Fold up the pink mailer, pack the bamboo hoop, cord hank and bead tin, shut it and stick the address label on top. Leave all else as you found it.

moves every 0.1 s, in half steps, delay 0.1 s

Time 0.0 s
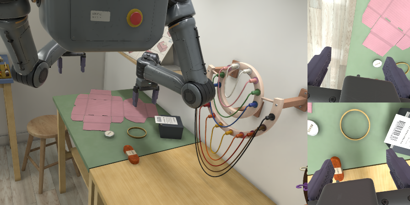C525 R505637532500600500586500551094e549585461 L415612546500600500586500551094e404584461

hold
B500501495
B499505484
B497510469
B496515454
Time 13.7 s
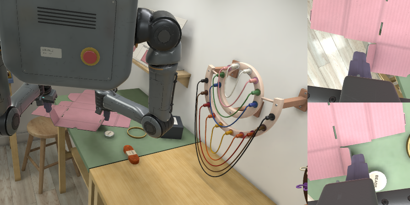C525 R460667540502594534600500495000e518618459 L387667543502594534600500495000e389619433

R531538496 L471538499
R530532494 L473532498
R532516497 L468516501500498500500
R532502499 L468502503
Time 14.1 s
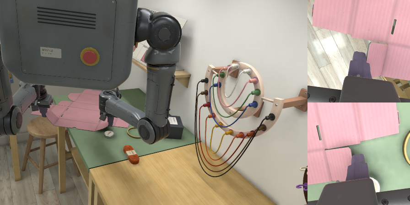C525 R467674539501594534600500495000e515619450 L381674543502594534600500495000e392619434

R522498501 L479498502
hold
hold
hold
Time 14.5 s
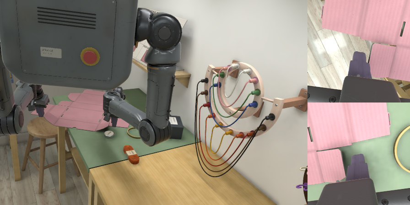C525 R471674539501594534600500495000e516619446 L377674543502594534600500496000e392619435

hold
hold
R499494503 L492494506500502500500
R494494502500502500500 L487492510
R489512505 L499508509
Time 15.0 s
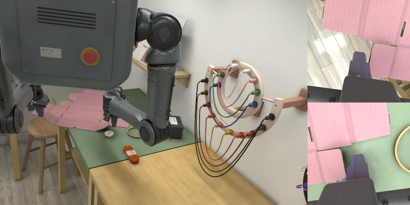C525 R470674539501594534600500495000e516619447 L377674543502594534600500495000e392619436

R483530501 L516524502
R471508497 L531504496
R463472500 L540472496
R459454506 L544458501
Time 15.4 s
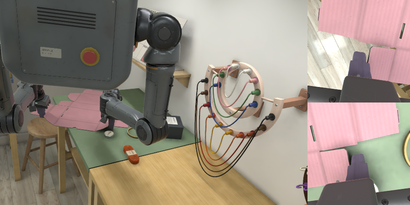C525 R466676539502594534600500494000e513619449 L379675544502594534600500495000e392619436

R452458505 L550462500
R444470502 L555476496
R442482501 L558486497
R440500502 L558504497
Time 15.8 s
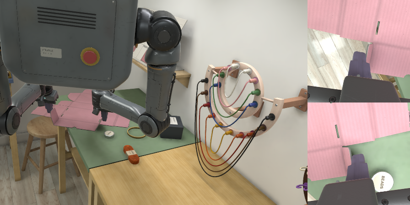C525 R456667540502594534600500494000e514618461 L390667544502594534600500495000e389619435

R442518503 L554520499
R452534501 L544536496
R463546500 L533544497
R478548499 L523546497e512500502
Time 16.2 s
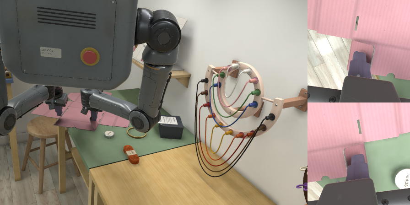C525 R444670541502594534600500494000e505617464 L401671543502594534600500495000e385619435

R488540498 L513540499
R497524499 L506522499
R500508500 L502506499
L502506499
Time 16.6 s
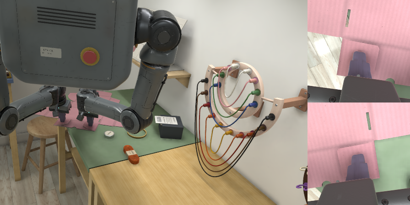C525 R440678541502594534600500494000e498617461 L404678543502594534600500495000e387619436

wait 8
R502498499 L502500499
R504464500 L497468499
R513428501 L489430500
R527416502 L474414505
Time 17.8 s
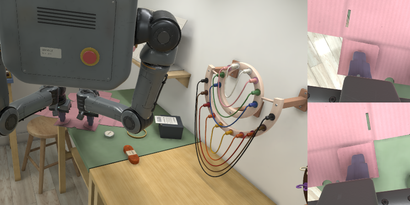C525 R441675541502594534600500494000e500617462 L404675543502594534600500495000e386619436

R537424500 L463424505
R527454497 L474456500
R512486497
L497500499
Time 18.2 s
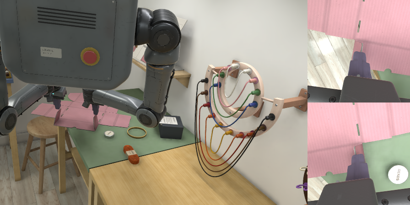C525 R447660541502594535600500494000e512615472 L398660543502594534600500495000e386619435

hold
R501498502
hold
hold
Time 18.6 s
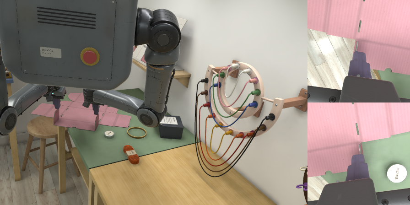C525 R447660541502594534600500494000e512615472 L398660543502594534600500495000e386619436

R503500501 L496500502
R521500513 L482500514
R540500527 L462500529
R558502540 L443502546
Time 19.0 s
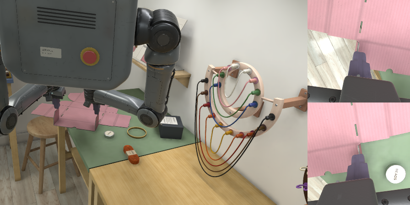C525 R449660542502594534600500494000e513615472 L396660544502594534600500495000e387619437

R574506551 L431504558
R579510558 L427510564
R577514558 L429514567
R576518557 L429516567
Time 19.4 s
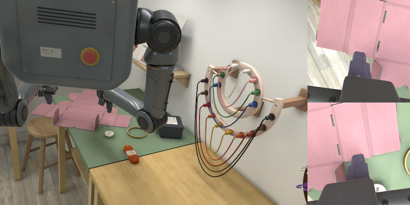C525 R464661552502594534600500494000e512617464 L382662556502594534600499495000e391618448

R577522554 L427518564
R580526544 L422524553
R581532531 L421532540
R566552517 L435552526
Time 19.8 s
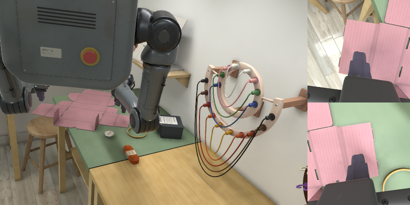C525 R482666564501594534600501494000e505618461 L366666570502594534600500495000e387614464

R548566510 L453566513
R521556504 L478558505
R503536501 L496538500
R498516501 L504518500
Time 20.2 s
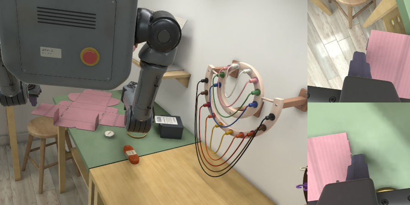C525 R492678566501594534600501494000e500618459 L355678574502594534600500495000e382611471

R496504500 L504506500
R492502501 L508502499
R489500500 L508498499
R489494500 L504490498
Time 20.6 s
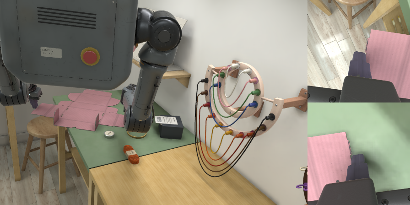C525 R492680566502594534600500494000e499617460 L357681574502594534600500495000e382611471

R492484501 L500480500
R494470501 L506470499
R489460500 L513460501
R483456501 L520458500500502500500
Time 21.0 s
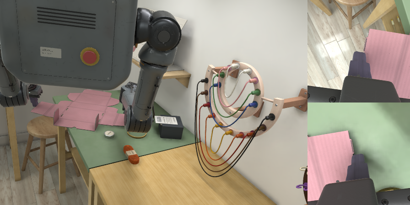C525 R490677566502594534600500494000e500618460 L357677574502594534600500495000e383612470

R475458502 L525460498
R468462503 L532466497
R464466502 L538470497
R459472500 L542476497
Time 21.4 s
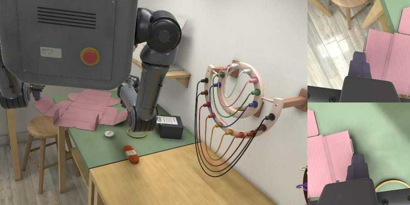C525 R486668567502594534600500494000e504617462 L361667574501594534600501494000e385613468

R457478501 L545480498
R455484502 L545486498
R460492502 L540494496
R491510499 L508510499
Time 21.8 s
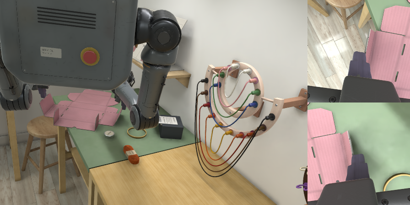C525 R478662567502594534600500494000e505617466 L370662574501594534600501494000e387613466

R525528498 L472526501
R540536496 L457530501
R540530496 L459528500
R539532494 L463530500
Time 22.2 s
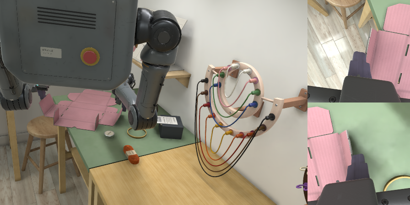C525 R481666567502594534600500494000e503617464 L367666574502594534600500494000e386613467

R535530496 L466530502
R536508498 L464508502
R536484498 L464484502
R522482501 L479482502
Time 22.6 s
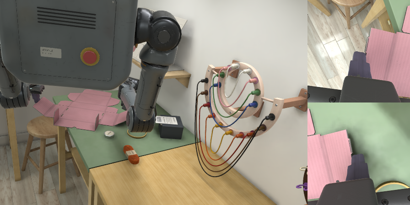C525 R489671566502594534600500494000e502618460 L359671574502594534600500494000e384612469

hold
hold
hold
L498500501
hold
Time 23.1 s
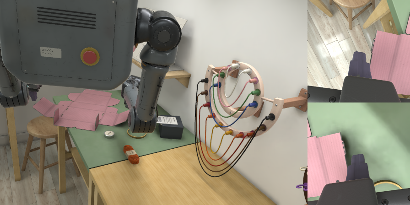C525 R492669566502594534600500494000e504618460 L356669574502594534600500494000e383612470

hold
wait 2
R487496516 L514496513
R471490534 L531490528
R457484553 L546484546
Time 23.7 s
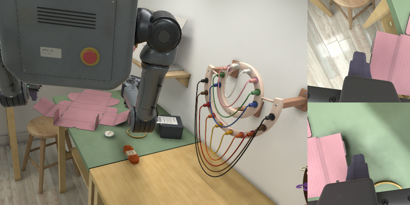C525 R491669567502594534600500494000e503618461 L357669575502594534600500494000e383611471

R450482561 L554482555
R446480562 L559482557
R446484562 L559484557
R453504557 L555504553
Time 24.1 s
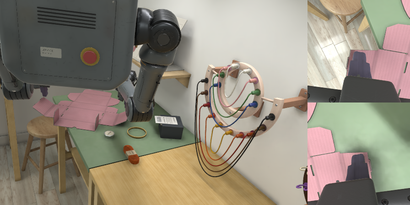C525 R480665580502594534600500494000e499613475 L369665586502594534600500494000e384607479

R459528548 L546528541
R474556526 L528556521
R490572507 L511572506
R497562497 L503562497
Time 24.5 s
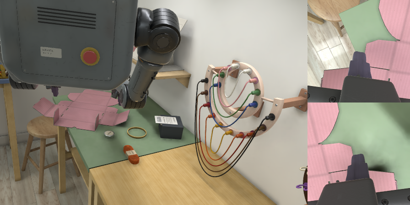C525 R472670591502594534600500494000e491607486 L378671596502594534600500494000e386601488

R497540497 L502538499
R498518501 L503516501
R498506501 L503504501
R496502500 L508504499
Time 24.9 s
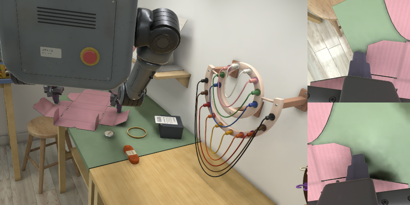C525 R471680590502594534600500494000e490606487 L379680595502594534600500494000e385598492

R493500499 L510500498
R494494501 L510496498
R496486500 L506486499
R492474501 L507474501
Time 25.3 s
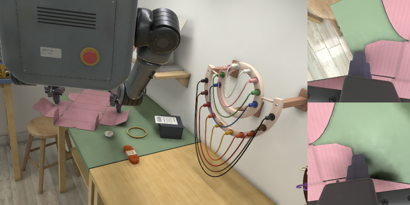C525 R470680590502594534600500494000e489606488 L380680595501594534600501494000e386599491

R489466500 L511468500
R485464500 L517466499
R480466500 L522466500
R474468500 L526470500
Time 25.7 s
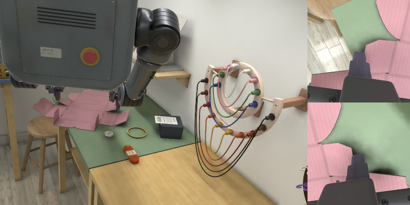C525 R469673591502594534600500494000e490606487 L381673595501594534600501494000e387601489

R470474502 L530474498
R468478501 L533478497499500498500
R470486500 L532488497
R491510499 L510512498
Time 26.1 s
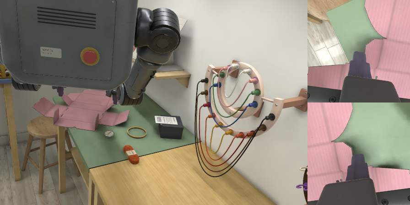C525 R464667591502594534600500494000e488605488 L386667595501594534600501494000e389602487

R519532498 L482532499
R530538498 L470538500
R529532496 L470530502
R530518498 L468516503
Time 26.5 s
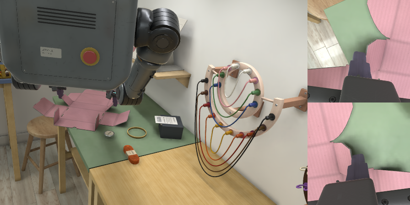C525 R465672591502594534600500494000e488605488 L385672595502594534600500495000e388601488

R532504497 L466502502
R523498499 L477498501
hold
hold
